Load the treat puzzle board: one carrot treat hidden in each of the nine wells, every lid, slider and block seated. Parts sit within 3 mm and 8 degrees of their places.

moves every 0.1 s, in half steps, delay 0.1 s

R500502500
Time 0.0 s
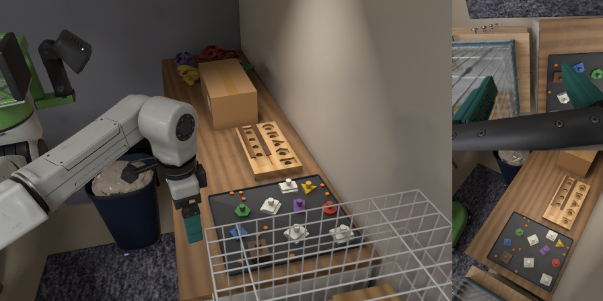C535 R471629377500600500466500594094e403583325

B502501501
B506502503
B512504506
B519507509
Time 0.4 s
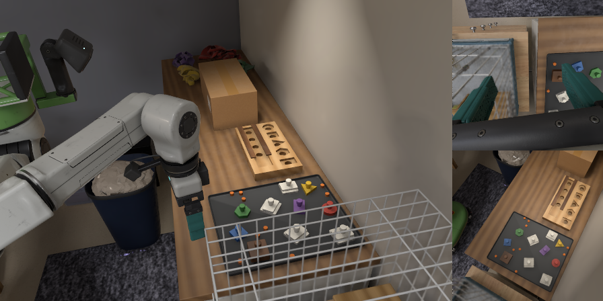C535 R472629379500600500466500594094e405583326

B524509511
B529511514
B533513516
B536514518
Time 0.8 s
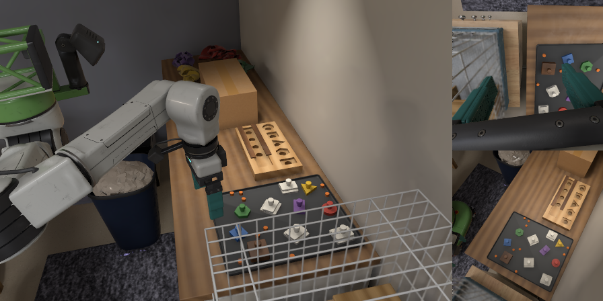C535 R482629394500600500462500593094e415583337

B538515519
B540515519
B540516520
B539515519
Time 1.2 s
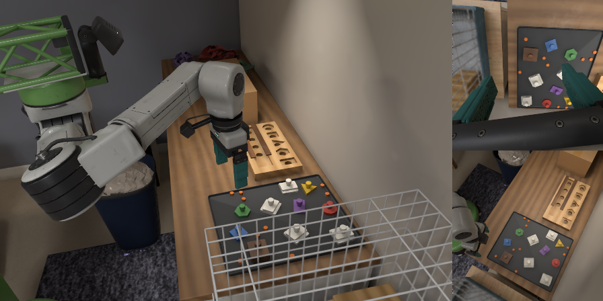C535 R496629420500600500456500590094e435583361

B537514518
B534513517
B531512515
B526510512
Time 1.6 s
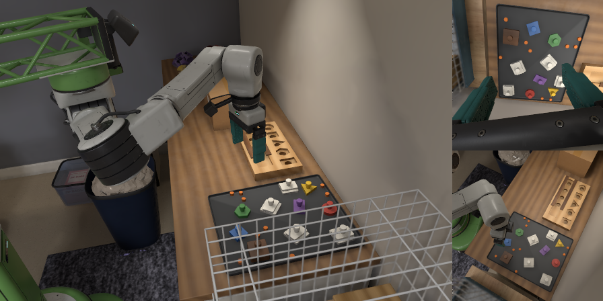C535 R505629439500600500452500588094e445583375

B520508510
B514505507
B508503504
hold
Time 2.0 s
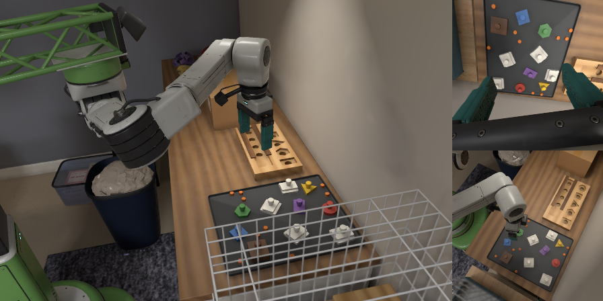C535 R509629450500600500450500586094e452583386

hold
hold
hold
hold
hold
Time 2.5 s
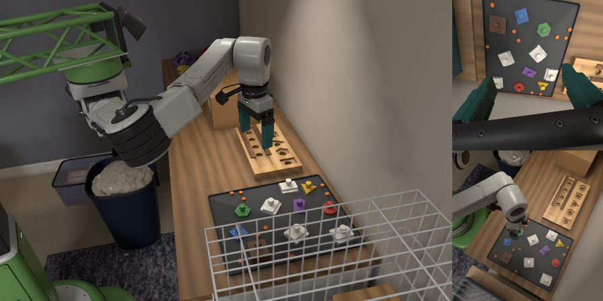C535 R509629451500600500450500586094e453583387

R495514509
R492530519500502500460
R488550534500506500460
R484566544500508500460
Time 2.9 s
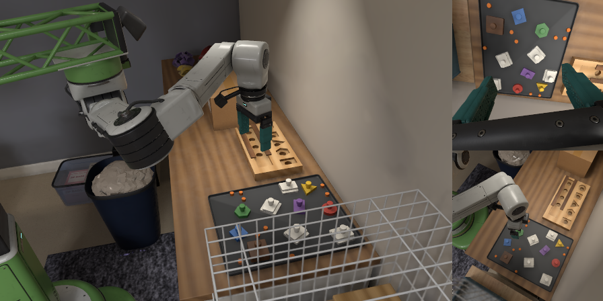C535 R508635455500600500451500587094e455585387

R482580553500510500500
R481586554500512500460e534528515
R478586555500512500460
R480586553500512500460
